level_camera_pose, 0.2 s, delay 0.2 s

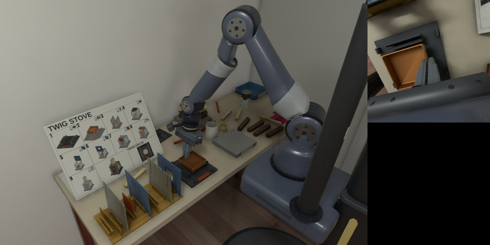R 4 697 846, -12 98 -13, -67 1 74, 2. Base. Camera 748, 0 54 84, 100 1 0
R501674461488598487433501574002 B500500500

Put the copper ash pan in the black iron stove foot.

R501679461488598487433501574000
